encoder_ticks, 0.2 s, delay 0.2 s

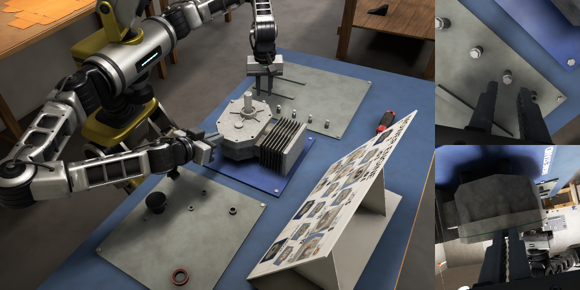R joints 94 72 -107 126 -36 25 112, 378 -89 934, 18 91 -37, -98 20 0, 5. L joints 111 54 -107 118 -80 84 -3, 383 209 894, 0 0 -100, -91 -42 0, 24. Torso joints 314. Base. Camera 770 -687 1577, -40 61 -68, 87 49 -7
3118,2862,835,3484,1643,2333,3324,5,3306,2666,827,3393,1142,3005,2010,24,314,0,0,2048

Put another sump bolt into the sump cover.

3118,2855,833,3484,1641,2330,3327,7,3293,2667,820,3393,1128,2994,2030,24,314,0,0,2048
